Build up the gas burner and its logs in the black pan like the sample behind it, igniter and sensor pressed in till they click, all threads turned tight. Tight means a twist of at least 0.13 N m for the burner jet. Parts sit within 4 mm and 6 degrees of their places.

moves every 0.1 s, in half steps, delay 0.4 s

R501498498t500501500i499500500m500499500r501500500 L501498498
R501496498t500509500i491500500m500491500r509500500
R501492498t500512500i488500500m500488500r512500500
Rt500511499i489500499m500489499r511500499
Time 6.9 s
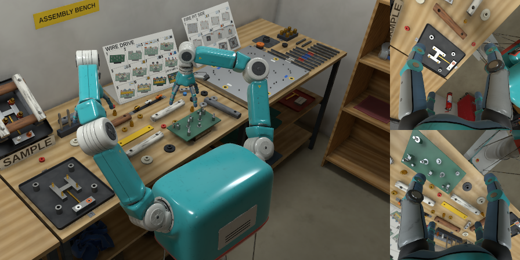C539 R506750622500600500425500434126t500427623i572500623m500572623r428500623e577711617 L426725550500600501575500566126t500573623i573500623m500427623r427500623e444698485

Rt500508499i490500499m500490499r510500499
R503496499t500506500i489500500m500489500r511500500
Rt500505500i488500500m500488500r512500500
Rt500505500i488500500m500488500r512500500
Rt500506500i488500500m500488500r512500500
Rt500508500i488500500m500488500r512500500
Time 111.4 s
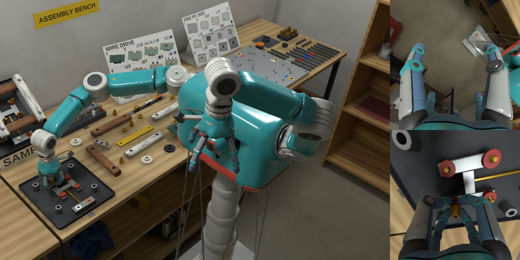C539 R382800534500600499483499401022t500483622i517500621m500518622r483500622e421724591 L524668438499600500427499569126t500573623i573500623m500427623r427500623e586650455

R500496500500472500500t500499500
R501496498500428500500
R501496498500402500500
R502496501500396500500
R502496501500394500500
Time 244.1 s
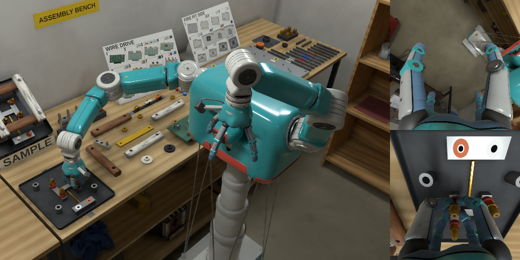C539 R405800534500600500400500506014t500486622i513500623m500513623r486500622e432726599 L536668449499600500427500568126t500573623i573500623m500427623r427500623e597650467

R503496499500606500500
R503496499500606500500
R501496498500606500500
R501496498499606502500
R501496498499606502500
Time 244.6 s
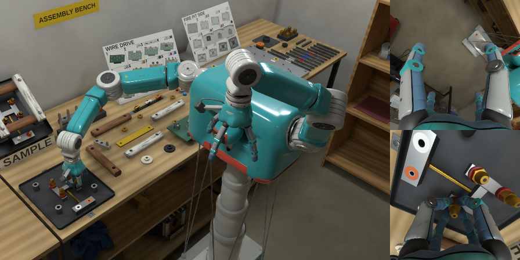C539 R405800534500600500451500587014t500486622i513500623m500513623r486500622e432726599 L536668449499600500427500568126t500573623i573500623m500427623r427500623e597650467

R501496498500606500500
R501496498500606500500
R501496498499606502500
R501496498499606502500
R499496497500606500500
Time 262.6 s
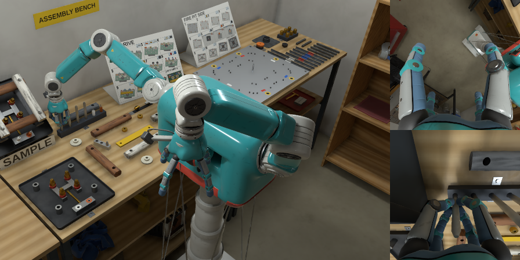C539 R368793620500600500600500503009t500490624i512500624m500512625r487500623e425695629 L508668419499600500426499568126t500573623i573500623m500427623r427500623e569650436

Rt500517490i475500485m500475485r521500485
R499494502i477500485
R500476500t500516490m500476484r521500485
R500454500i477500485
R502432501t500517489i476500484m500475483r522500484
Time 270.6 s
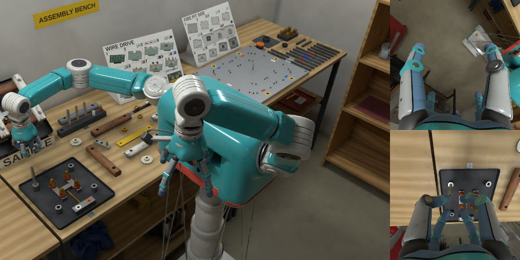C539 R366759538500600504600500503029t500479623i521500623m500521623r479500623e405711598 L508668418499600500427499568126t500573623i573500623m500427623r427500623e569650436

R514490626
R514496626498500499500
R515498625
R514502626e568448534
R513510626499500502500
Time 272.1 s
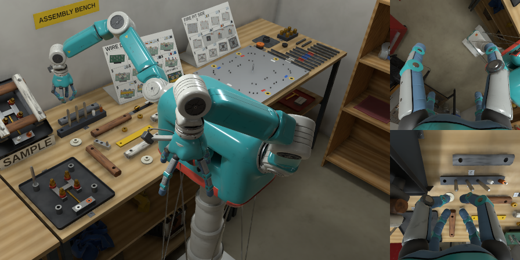C539 R375766628500600500600500503029t500479623i521500623m500521623r479500623e440680635 L508668419499600500427499568126t500573623i573500623m500427623r427500623e569650436

R502498501
hold
hold
R501498498
hold
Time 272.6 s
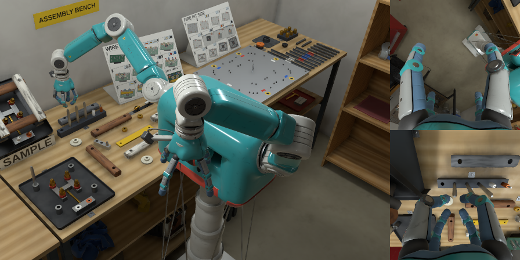C539 R376771628500600500600500504029t500479623i521500623m500521623r479500623e438681634 L508668419499600500427499568126t500573623i573500623m500427623r427500623e569650436

R500498500
hold
hold
R499518502
R497538501
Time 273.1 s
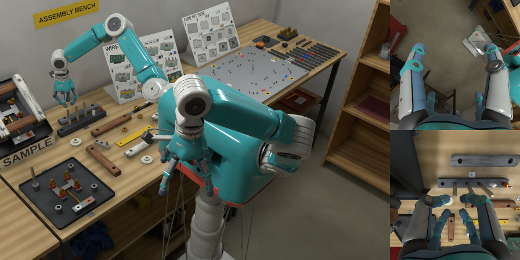C539 R376771628500600500600500504029t500479623i521500623m500521623r479500623e438681634 L508668419499600500427499568126t500573623i573500623m500427623r427500623e569650436

R499560502
R499572502
R500564500
R502550501
R502536501
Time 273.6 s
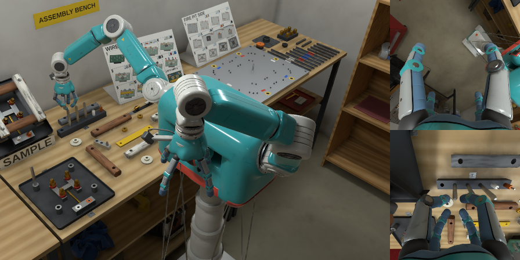C539 R375775628500600500600500504029t500479623i521500623m500521623r479500623e436683634 L508668419499600500427499568126t500573623i573500623m500427623r427500623e569650436

R501526503
R500512500
R500502500
hold
hold
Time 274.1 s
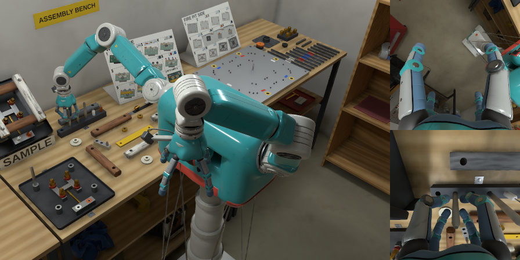C539 R375792628500600500600500503029t500479623i521500623m500521623r479500623e429690632 L508668419499600500427499568126t500573623i573500623m500427623r427500623e569650436

Rt500504500i497500500m500496500r503500500
Rt500505500i496500500m500495500r504500500
Rt500505500m500495500r504500500
R502496501t500505500i496500500m500495500r504500500
Rt500505500i496500500m500495500r505500500
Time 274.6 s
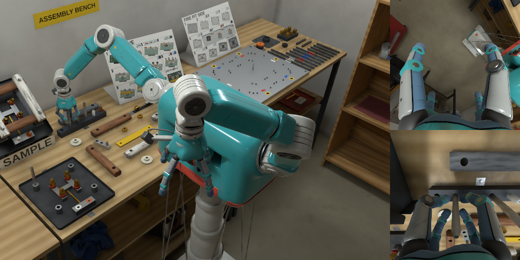C539 R375794628500600500600500503029t500479623i521500623m500521623r479500623e429691631 L508668419499600500427499568126t500573623i573500623m500427623r427500623e569650436

Rt500505500i496500500m500495500
Rt500505500i496500500m500495500r505500500
Rt500505500i496500500m500494500r505500500
Rt500500499i496500500m500499499r505500500
Rt500500499i495500500r505500500
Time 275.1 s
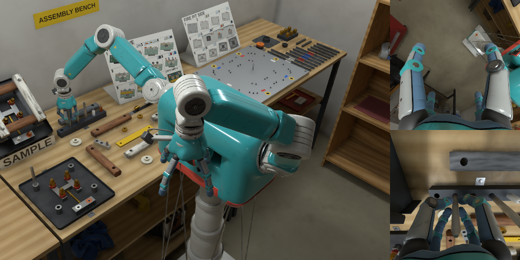C539 R375793628500600500600500504015t500486623i516500623m500514623r484500623e429691631 L508668419499600500427499568126t500573623i573500623m500427623r427500623e569650436

Rt500500499i500500499
Rt500510495i489500493m500485493r511500493
Rt500518490i477500485m500474485r522500484
Rt500520488i474500482m500472481r525500480
R500494500t500516491i479500487m500477485r521500486
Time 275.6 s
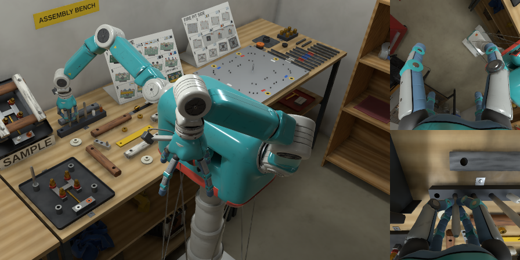C539 R375793628500600500600500504010t500489623i512500624m500512624r490500624e429691631 L508668419499600500427499568126t500573623i573500623m500427623r427500623e569650436

R500476500r520500486
R500454500
R502432501
R503418499t500517489i477500485m500476483r522500484e536470513 L502498501
R503412488500498500500t500519488i475500483m500473481r524500482
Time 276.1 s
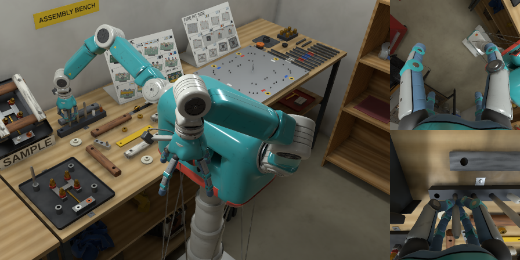C539 R375793628500600500600500504006t500491623i511500622m500510623r492500622e429691631 L508668419499600500427500568126t500573623i573500623m500427623r427500623e569650436

R505416469500494500500t500521486i472500480m500470478r527500479
R510436432498488499500t500522485i471500478m500469476r528500477
R516458398498482499500
R518476384500478500500t500521485
R518486379500478500500
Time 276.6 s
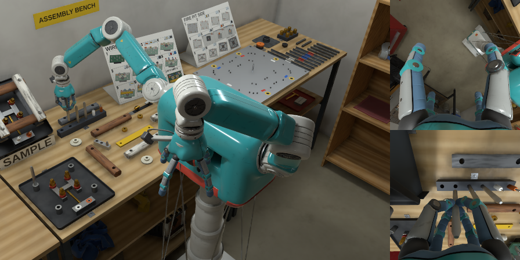C539 R375775627500600500600500504006t500491623i511500622m500510623r492500622e437683634 L508668419499600500427500568126t500573623i573500623m500427623r427500623e569651436

R518492379500478500500
R519496382500478500500
R520498380498476499500
R518498379498476499500
R518498379498478499500
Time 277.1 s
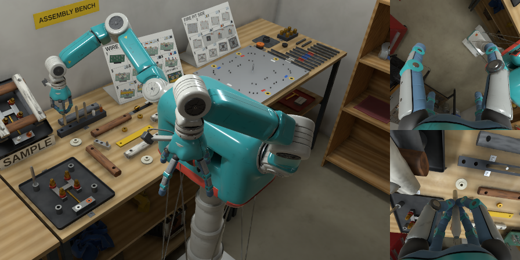C539 R379765600500600500598500521005t500491623i511500622m500510623r492500622e437681633 L508668419499600500427500568126t500573623i573500623m500427623r427500623e569650436

R521498378498478499500
R520496380500478500500e437554435
R520498380500478500500e440552423
R519498377497478501500
R520502380498478499500
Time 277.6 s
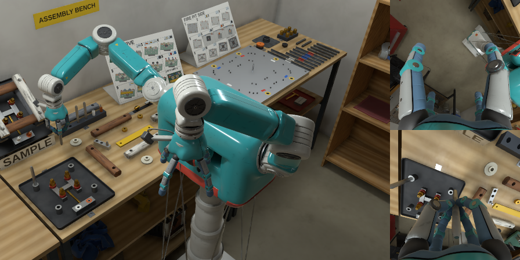C539 R385765567500600500591500542005t500491623i511500622m500510623r492500622e423693626 L508668419499600500427500568126t500573623i573500623m500427623r427500623e569650436

R519506382500478500500
R520512384500478500500
R519522392500478500500
R515532411499482502500
R512536444497488501500
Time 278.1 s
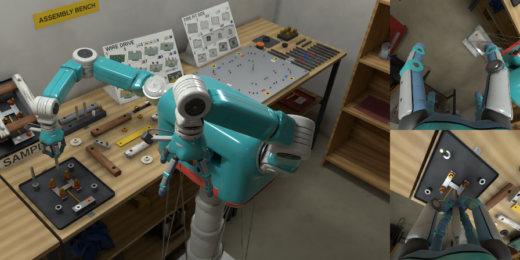C539 R390765533500600499579500561005t500491623i511500622m500510623r492500622e407708603 L508668419499600500426500568126t500573623i573500623m500427623r427500623e569650436

R507532475t500521486m501470477
R503518493
hold
hold
hold
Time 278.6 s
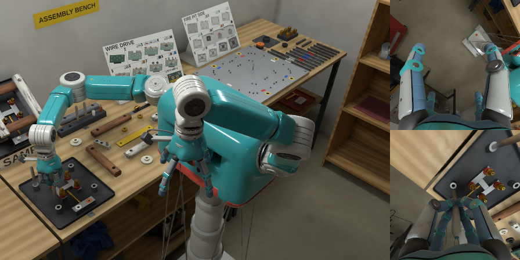C539 R394772506500600500568500574005t500491623i511500622m500510623r492500622e402718579 L508668418499600500427499568126t500573623i573500623m500427623r427500623e569650436

hold
hold
R503496503
R503496503502500501500
hold
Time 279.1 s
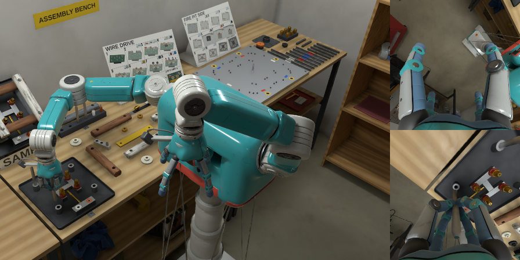C539 R394775505500600499567501574005t500491623i511500622m500510623r492500622e402720578 L508668418499600500427499568126t500573623i573500623m500427623r427500623e569650436

hold
R504510502
R505526502
R505534502503500499500
R504534502
